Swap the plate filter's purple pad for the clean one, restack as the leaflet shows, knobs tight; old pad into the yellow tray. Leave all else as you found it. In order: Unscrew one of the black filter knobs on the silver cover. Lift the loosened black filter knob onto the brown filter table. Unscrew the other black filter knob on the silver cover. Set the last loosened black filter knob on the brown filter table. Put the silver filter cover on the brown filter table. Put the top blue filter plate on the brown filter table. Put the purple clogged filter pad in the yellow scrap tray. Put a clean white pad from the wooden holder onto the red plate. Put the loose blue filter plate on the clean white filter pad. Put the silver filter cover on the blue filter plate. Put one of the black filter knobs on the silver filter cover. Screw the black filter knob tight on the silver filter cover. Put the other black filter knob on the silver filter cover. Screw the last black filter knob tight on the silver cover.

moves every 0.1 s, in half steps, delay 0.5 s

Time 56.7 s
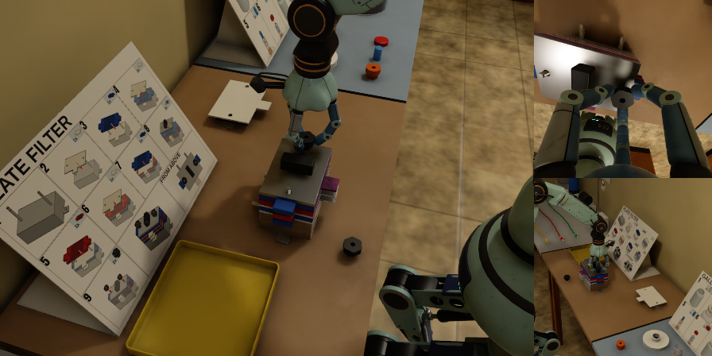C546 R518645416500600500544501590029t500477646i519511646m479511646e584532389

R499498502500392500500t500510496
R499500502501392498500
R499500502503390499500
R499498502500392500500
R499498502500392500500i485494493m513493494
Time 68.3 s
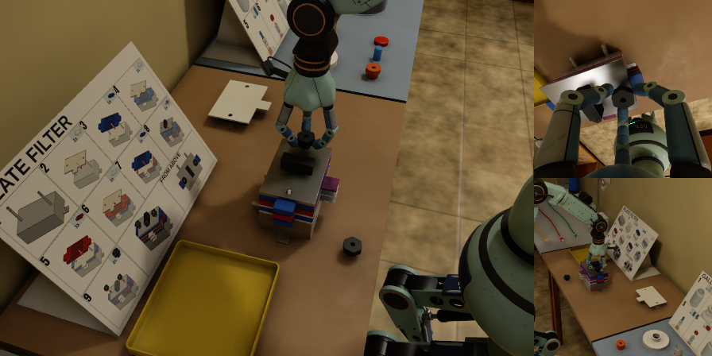C546 R518644416500600500593500537033t500476647i522512646m478512647e584532389

R500500500500426500500t500509496i492494496m512494495
R500500500500402500500
R500500500500392500500t500509496i492494496
R499500502500394500500t500511496i490493496m513494495
R499500502500394500500i489492495m514493494
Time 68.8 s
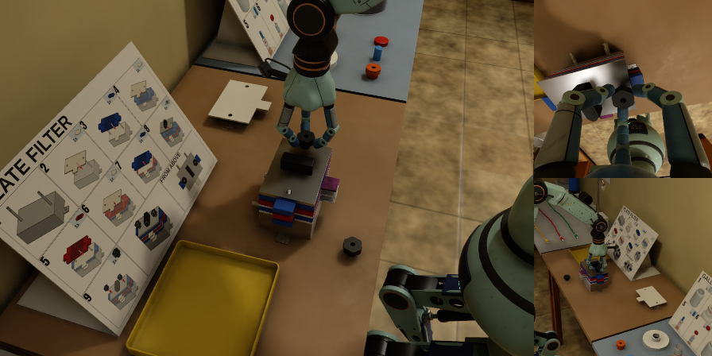C546 R518644416500600500586500552030t500478647i519512646m479512647e584531389

R499500502500392500500t500512495i488492494m515493493
R499500502500390500500t500513495
R499500502502392501500
R499500502502394501500i488493494m514493494
R499500502501392498500
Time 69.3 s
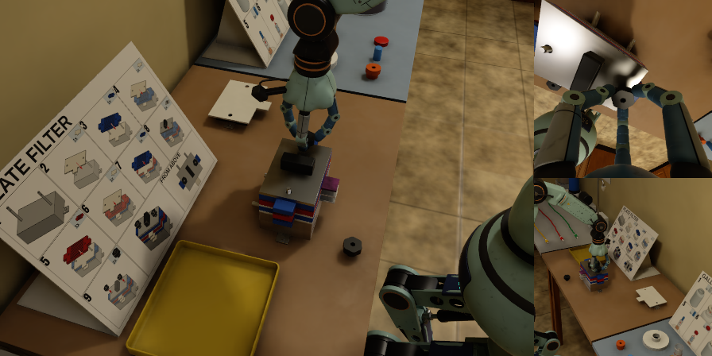C546 R518644416500600500515500599029t500478647i519511646m479511647e584531389

R497500501501392498500
R497500501500392500500
R497500501500392500500
R497500501502392501500
R497500501502392501500
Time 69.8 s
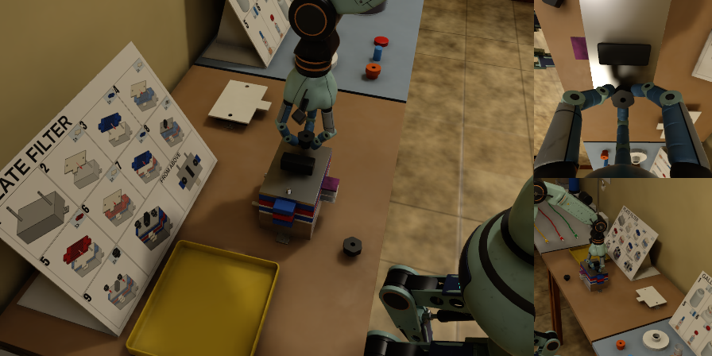C546 R518644415499600500423500564029t500478647i520510646m480511646e584531389

R497498501500392500500
R497500501500392500500
R497500501500392500500m512492494
R498498499502392501500
R498500499502392501500
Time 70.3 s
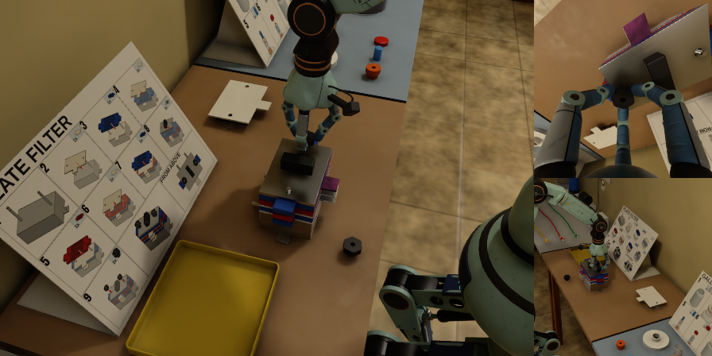C546 R518644416500600500406500467029t500478647i520510646m481512646e584531389

R498500499500392500500
R498498499500392500500
R498500499500392500500
R498500499500400500500
R498496499500438500500
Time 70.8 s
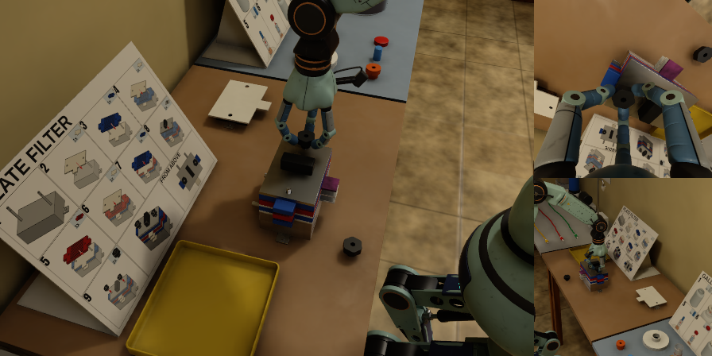C546 R518644416500600500480500402029t500479647i520511646m481512646e584531389

R500494500i486493493m512490494
Rt500510496i488494495m510491496
Rt500508497i491495496m508492497
Rm509493496
hold
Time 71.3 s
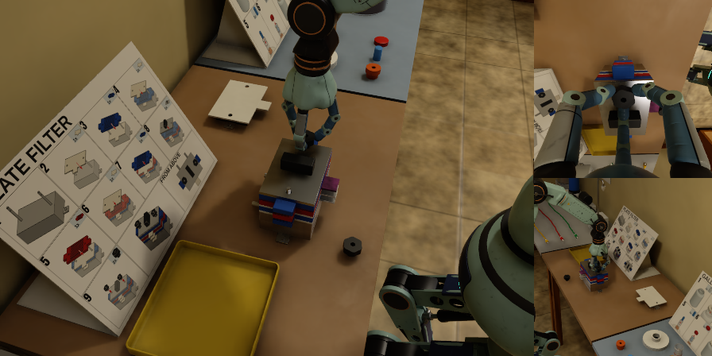C546 R518644416500600500572500431029t500479647i520511646m481512646e584531389

R500498500t500509496
R504486499500504500500
R513474498500514500500
R539480493500544500500
R566494488500576500500
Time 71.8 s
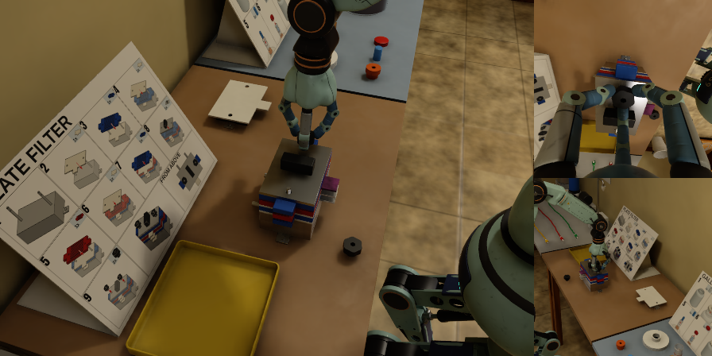C546 R518644416500600500578500438029t500479647i519512646m479512647e584531389

R582500485500594500500i491494496m511493495
R586502486500598500500t500510496i490493495m512492494
R584504486498600499500t500511495i489492494m514491493
R577512487499596497500t500512495i488492494
R559536489499570497500
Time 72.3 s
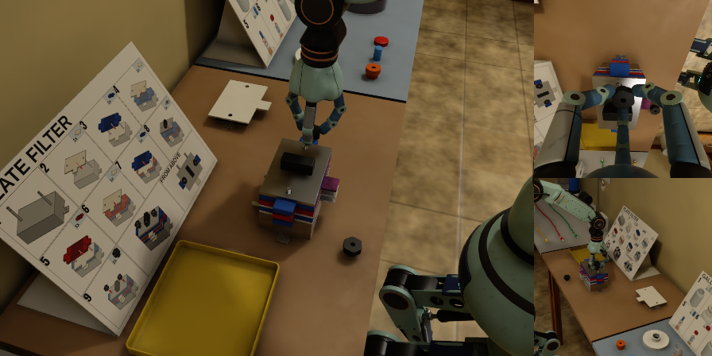C546 R522640415500600500567500426029t500479647i519511646m479512647e589529387

R543564492501544498500
R522584497501520498500
R506592500
R498582499
R498564499
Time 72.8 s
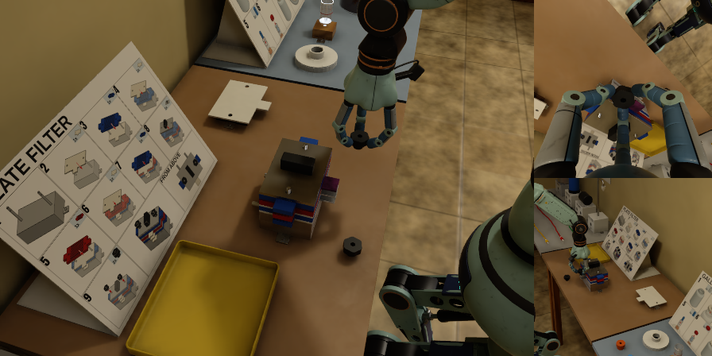C546 R544641411499600500482500402029t500479647i520511646m480512647e606526379

R500544500
R502526501
R500518500t500510496i490494495m511492495
R500514500t500508497i492495497m509493496
R500508500
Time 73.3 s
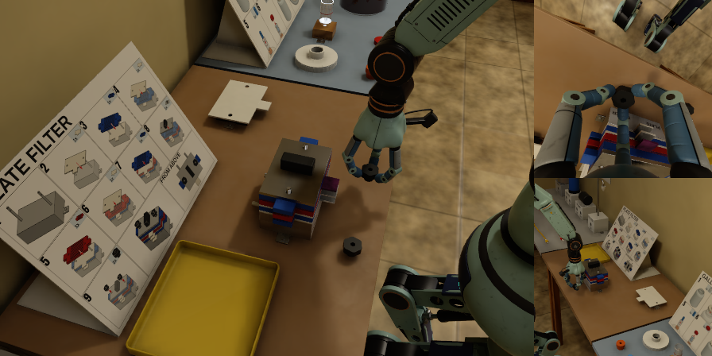C546 R550663410501600500462500408028t500479647i519511646m480512647e593528386

hold
Ri491494496
hold
Rt500507497i493496497m507495497
Rt500502499i498499499m502498499
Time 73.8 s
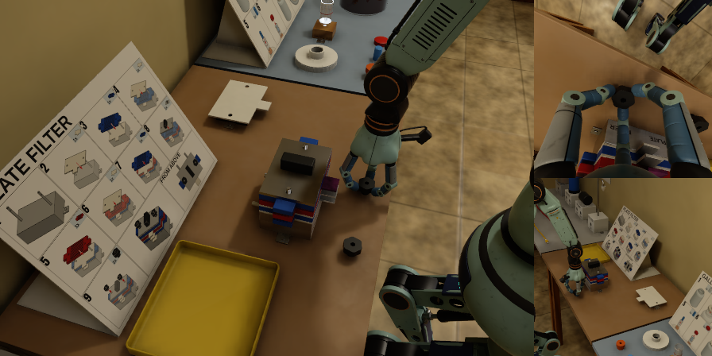C546 R550671410500600500462500407029t500479647i520511646m480512647e586531390

Rt500499500i501501500m499501500
Rt500497500i503502500m497502500
Rt500495500i504502500m496502500
Rt500490500i508504500m493504500
Rt500493500i505503500m495503500
Rm497502500
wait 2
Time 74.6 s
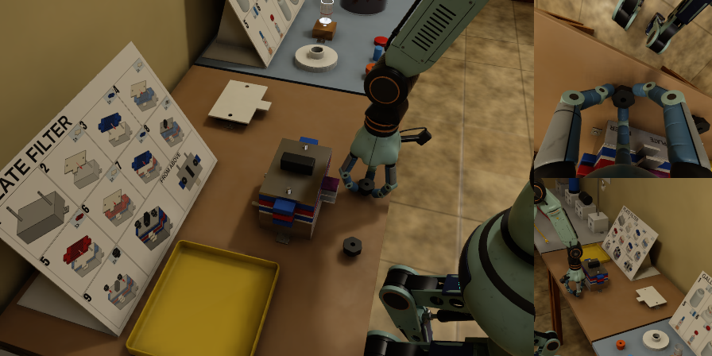C546 R550671410500600500462500407033t500477647i521512646m478513647e585531390

R500498500
R500480500
R500456500
R500430500
R500408500
R496398499
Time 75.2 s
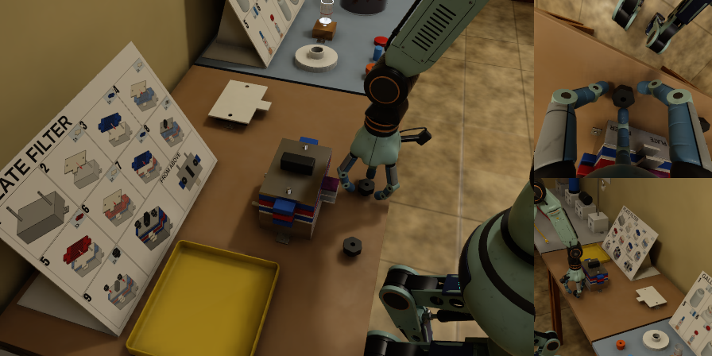C546 R550671410500600500462500407047t500468647i527516646m473516647e585531390

R485400495t500496500i504502501m496502500
R454422486498498499500
R423446478498494499500i503502500
R403468474500492500500
R399482472500492500500
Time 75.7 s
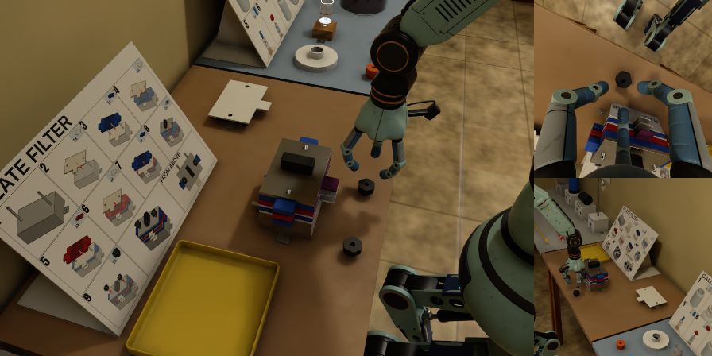C546 R550653410500600501462500407047t500468647i527516646m473516647e599527383

R402488471498492499500
R408490473497494501500
R428492481499496502500
R453494487499496502500
R479498494
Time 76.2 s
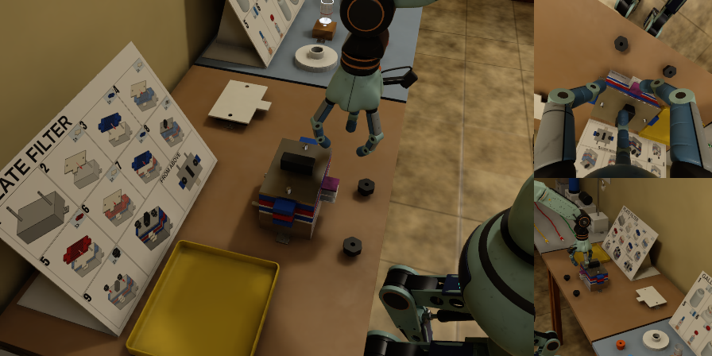C546 R532636405500600501467501406055t500464647i531518647m469518647e603526381

hold
hold
hold
R500518500
R500536500500502500500
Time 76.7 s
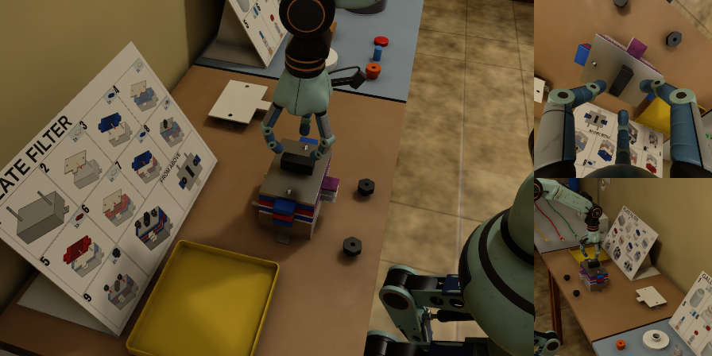C546 R513634400500600500471500404056t500464647i531518647m469518647e588529385

R500542500
R500540500
R500536500
R500530500
R500516500
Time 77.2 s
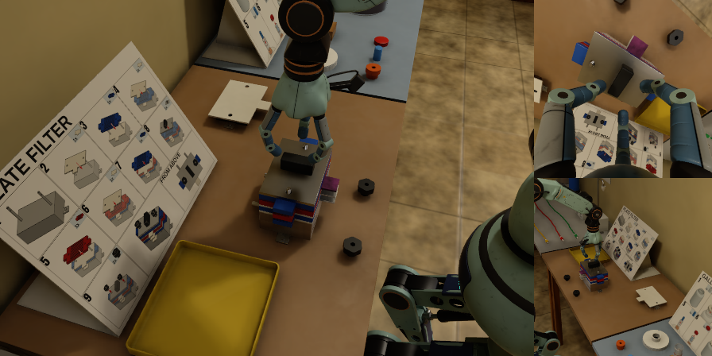C546 R513637400500600500471500404056t500464647i531518647m469518647e587530386

hold
hold
Rt500506500i496498500m505497500
hold
Rt500506500i496498500m505497500
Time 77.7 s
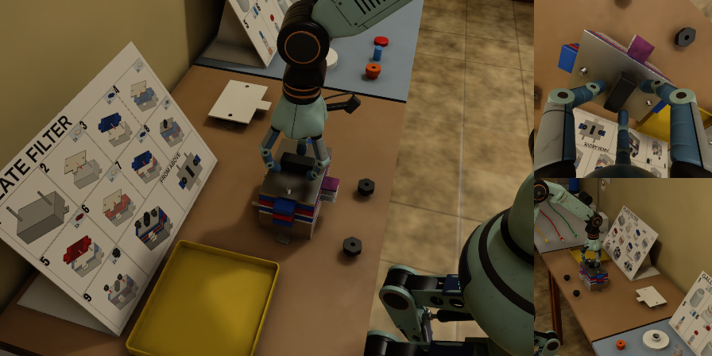C546 R513646400500600500470500404056t500464647i531518647m469518647e582532387

Rt500506500i496498500m505497500
Rt500506500i496498500m505497500
Rt500506500i496498500m505497500
Ri496498500m505497499
Rt500500499i496497500m505497499
Rt500500499i496497500m505497499
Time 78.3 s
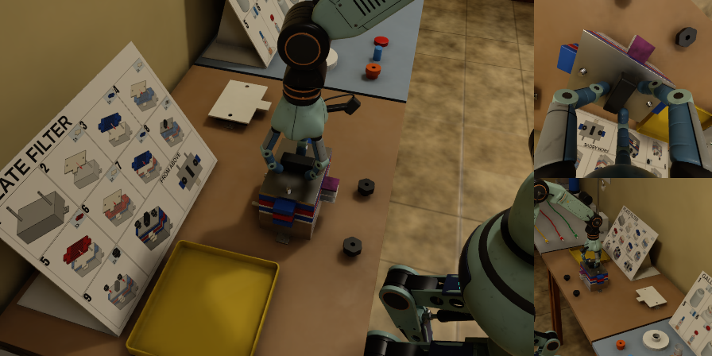C546 R513647400500600500470500404046t500470647i527516646m473516647e582532387

Ri496497500
Ri496497500m504497500
Ri501500500m504497500
Ri501500500
Rm505496500
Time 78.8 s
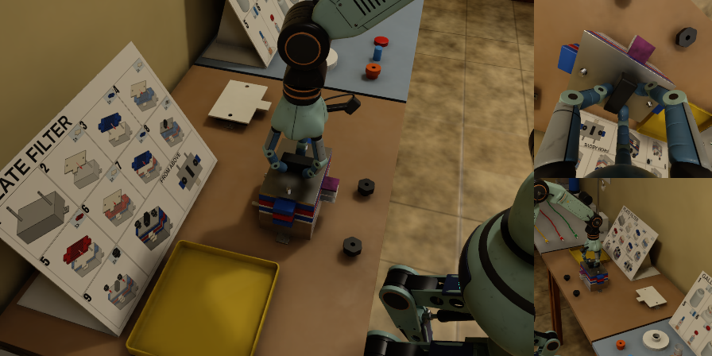C546 R513646400500600500470500404034t500475647i522513647m479513647e582532387

hold
Rm505495499
Rm506494499
Rm506494499
Rm507494499
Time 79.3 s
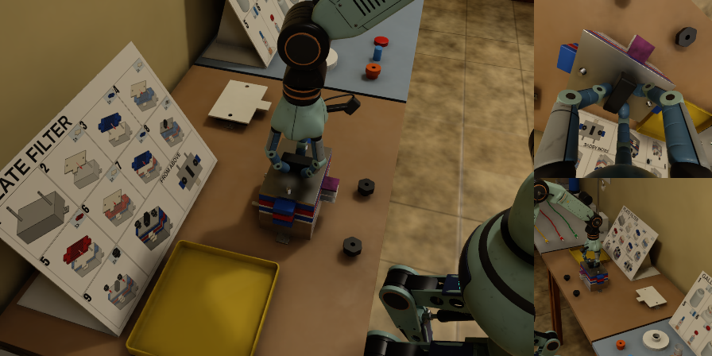C546 R513647400500600500470500404030t500474647i520512647m484511647e582532387

Rm507493498
Rm508492498
Rt500504498i495497498m507492495
Rt500511496i487493494m514488490
Rt500518492i480489489m521484483
Rt500520492i482489490m520483484
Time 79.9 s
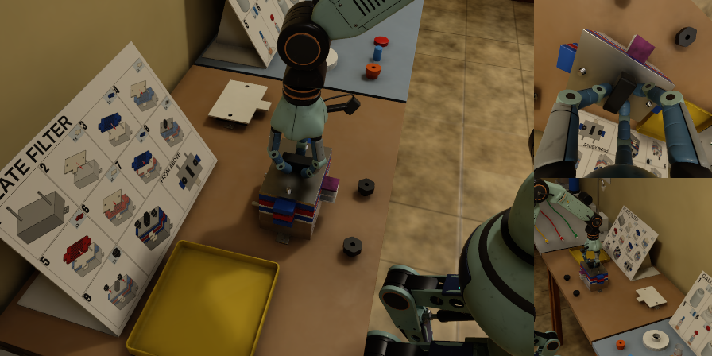C546 R513647400500600500471500404028t500473647i520512647m488510649e582532387

Rt500520491i490490493m514483487
Ri493490495m512483489
Rt500519492i493489495m512482489
Rm511481489
hold
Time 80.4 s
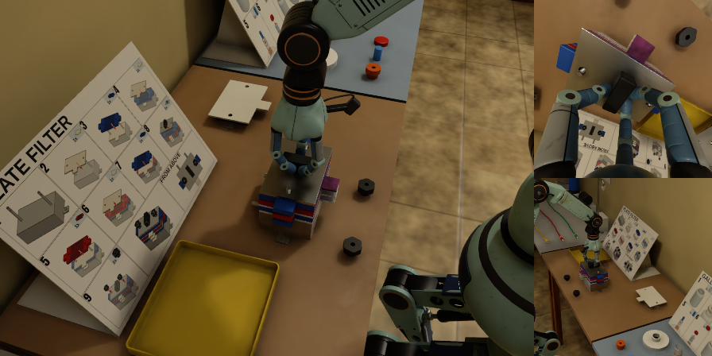C546 R513647400500600500470500404017t500474646i511509643m497509646e582532387

R500494500i494488494m511480488
R499488497
R498478499m510480488
R500470500t500521491i494489495m509481489
R503468499
R501466498i495489495m507481490
R500476500
hold
Rt500522490i496489496m506480491
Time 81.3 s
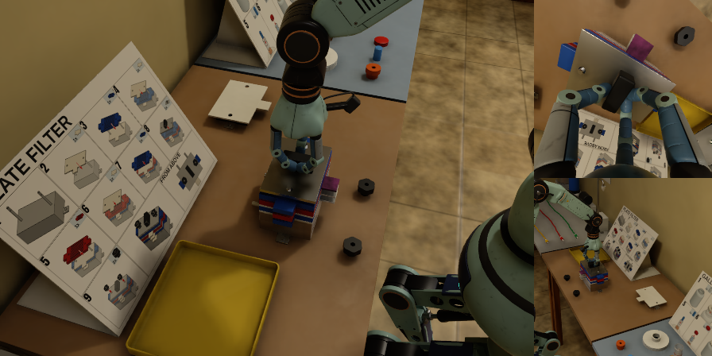C546 R513645399500600500470500405015t500473647i511507643m498507645e583532387

hold
R501496503
R501496520
R503496544502500501500t500523489i497489495m505480491
R505496570503502499500
